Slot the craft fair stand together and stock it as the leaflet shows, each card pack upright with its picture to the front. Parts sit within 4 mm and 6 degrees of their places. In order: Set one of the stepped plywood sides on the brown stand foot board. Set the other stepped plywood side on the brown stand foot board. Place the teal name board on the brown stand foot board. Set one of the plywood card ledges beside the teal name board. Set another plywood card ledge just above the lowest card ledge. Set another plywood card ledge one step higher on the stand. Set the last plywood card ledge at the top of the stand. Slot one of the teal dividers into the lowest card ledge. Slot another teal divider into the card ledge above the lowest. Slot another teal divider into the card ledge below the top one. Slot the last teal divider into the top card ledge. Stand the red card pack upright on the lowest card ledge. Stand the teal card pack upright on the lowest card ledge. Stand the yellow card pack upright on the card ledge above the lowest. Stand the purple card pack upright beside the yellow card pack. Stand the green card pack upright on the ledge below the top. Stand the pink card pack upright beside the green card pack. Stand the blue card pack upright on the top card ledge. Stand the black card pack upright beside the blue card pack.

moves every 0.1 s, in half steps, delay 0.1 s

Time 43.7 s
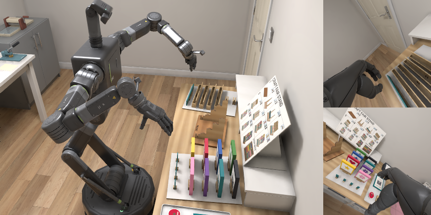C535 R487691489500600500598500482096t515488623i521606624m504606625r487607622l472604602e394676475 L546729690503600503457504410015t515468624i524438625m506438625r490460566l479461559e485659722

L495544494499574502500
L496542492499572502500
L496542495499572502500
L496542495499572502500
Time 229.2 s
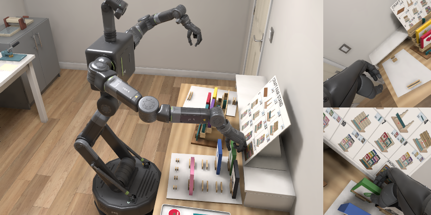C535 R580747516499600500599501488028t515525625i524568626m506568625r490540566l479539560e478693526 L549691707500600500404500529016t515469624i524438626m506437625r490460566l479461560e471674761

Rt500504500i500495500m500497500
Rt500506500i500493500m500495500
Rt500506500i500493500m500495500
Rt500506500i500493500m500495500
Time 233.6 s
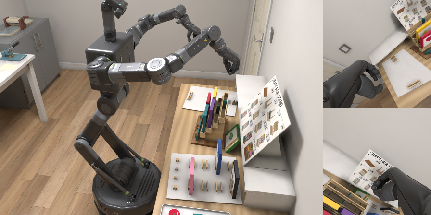C535 R579674577501600500597499476000t515544624i524549625m505550624r490540563l479539557e491655544 L549691706500600500404500529016t515469624i524438626m506437625r490460566l479461560e471673761

Rm501499500
Rt500502499i500499500m500499500r500500498l500500498
R494496485t500499499i500501500m499502500r500501500l500501500
R489494467500498500500t500492501i501508501m500509501r500500502l500500502
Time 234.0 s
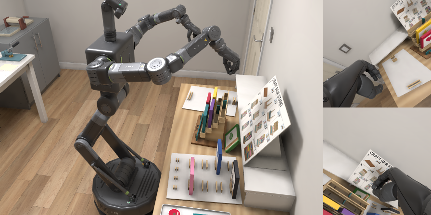C535 R579674578501600500597499476000t515542624i524551625m506551625r490540560l479540554e491655545 L549691707500600499404500529016t515469624i524438626m506437625r490460566l479461560e471673761

R483514445t500485501i502517501m500516500r500500504l500499504
R478542432500496500500t500485501i500515500m500515500r500500504l500500503
R477568421500496500500i499510499r500501503l500500503
R476578418500496500500m500504500r500500502l500500502
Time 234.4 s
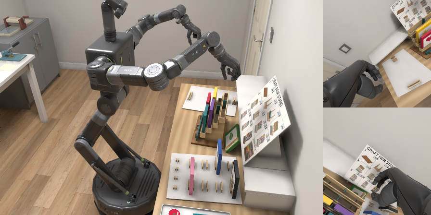C535 R576679567501600500598499478023t515528625i525566626m506566625r490540564l479540558e488658537 L549691707500600499404500529016t515469624i524438626m506437625r490460566l479461560e471673761

R475584417502496501500
R475586417502494501500e456548438
R474588414r500500501
R473590413500496500500
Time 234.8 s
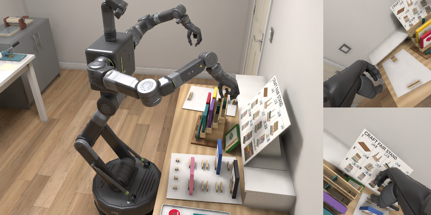C535 R572697550501600500598499481027t515525624i524568625m506568625r490540566l478539559e480669523 L549691707500600499404500529016t515469624i524438626m506437625r490460566l479461560e471674761

R474588414500496500500 L497496498
R474588414499494502500
R476582418
R477578423500496500500
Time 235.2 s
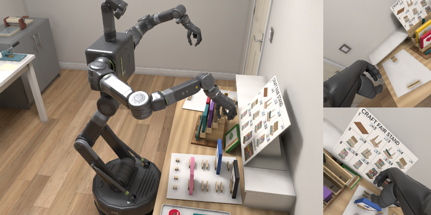C535 R567714533500600500599500485027t515525624i524568625m506568625r490540566l478539559e470679514 L549691706500600499404500529016t515469624i524438626m506437625r490460566l479461560e471674761

R480576430e464528478
R482578437500496500500
R485572454
R490568473
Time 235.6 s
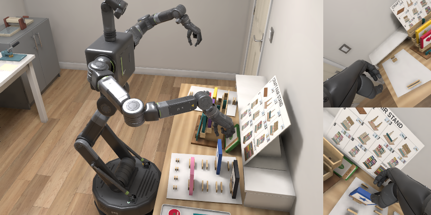C535 R564730520500600500599500487027t515525624i524568625m506568625r490540566l478539559e463685509 L548691706500600500404500529016t515469624i524438626m506437625r490460566l479461560e471673761

R496540492
R498518499
hold
hold
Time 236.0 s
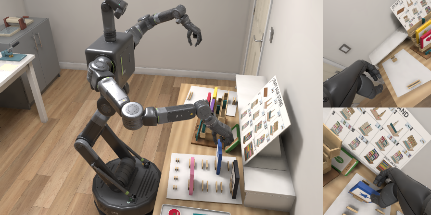C535 R564738518500600500599500487027t515525624i524568625m506568625r490540566l478539559e462689509 L549691706500600500404500529016t515469624i524438626m506437625r490460566l479461560e470674761

hold
hold
hold
R499498502
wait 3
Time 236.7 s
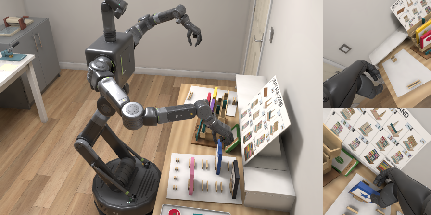C535 R564738518500600500599500487027t515525624i524568625m506568625r490540566l478539559e462689509 L549691706500600500404500529016t515469624i524438626m506437625r490460566l479461560e470674761

R497510498
R497522498
R497530498
R497530498
R497528498
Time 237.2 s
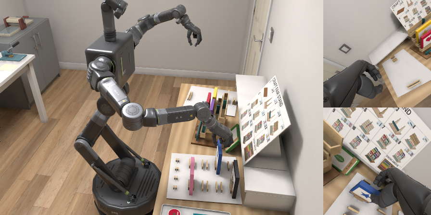C535 R563741518500600500599500487027t515525624i524568625m506568625r490540566l478539559e462691510 L549691706500600500404500529016t515469624i524438626m506437625r490460566l479461560e470674761

R498526499
R498516499
hold
hold
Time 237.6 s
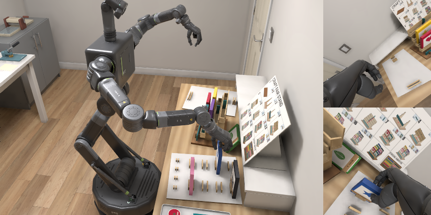C535 R563747518500600500599500487027t515525624i524568625m506568625r490540566l478539559e462693510 L549691706500600500404500529016t515469624i524438626m506437625r490460566l479461560e470674761

Rt500503500i500498500m500497500
Rt500505500i500496500m500495500
Rt500505500
Rt500505500i500496500m500495500
Rt500504500i500496500m500495500
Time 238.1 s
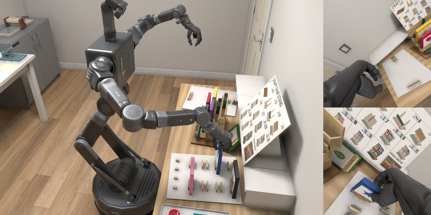C535 R563747518500600500599500487020t515529624i524565625m506564625r490540566l478539559e462693510 L549691706500600500404500529016t515469624i524438626m506437625r490460566l479461560e470674761

Rt500504500i500496500m500495500
Rt500502500i500496500m500495500
Rt500499500i500496501m500500499
Ri500495500m500501499
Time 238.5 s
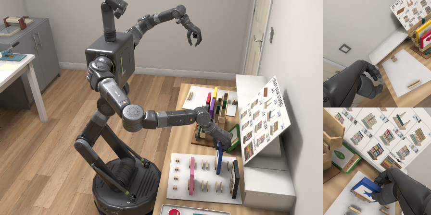C535 R563747518500600500599500487013t515532625i524561625m506560626r490540566l478539559e462693510 L549691706500600500404500529016t515469624i524438626m506437625r490460566l479461560e470674761

Rt500507498i500499499m500497499r500500499
Rt501516496i499497498m500493498r500500497l501500498
Rt502522493i498494497m500490497
Ri498492497m499490496r500500497l501500497
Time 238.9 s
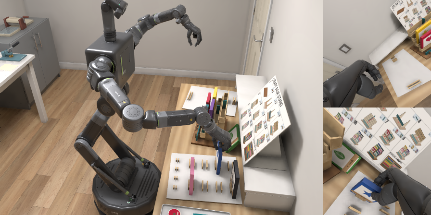C535 R563747518500600500599500487012t515532625i524560625m506559625r490540565l479539559e462693510 L549691706500600500404500529016t515469624i524438626m506437625r490460566l479461560e470674761

Ri498491496r500500497
Ri499491497l500500498
Rr500500497l500500498
Rm500490495l500500498
hold
R498488499r500501497l500501498
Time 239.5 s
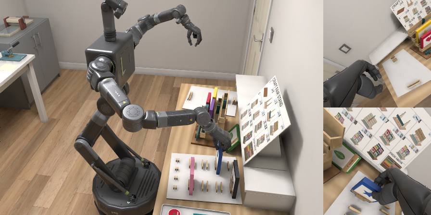C535 R563747518500600500599500487010t515533624i524559625m506559625r490540560l479540555e462693510 L549691706500600500404500529016t515469624i524438626m506437625r490460566l479461560e470674761

R498470499
R496450492501500498500
R492438484r500501498l500501498
R483446460e482472481
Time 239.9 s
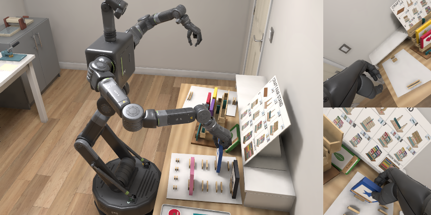C535 R563742518500600500599500487010t515533624i524559625m506559625r490541558l478541553e461691509 L549691706500600500404500529016t515469624i524438626m506437625r490460566l479461560e470674761

R472466430e474478478
R461490401r499502499e463488475
R460498393501500498500
R460500393
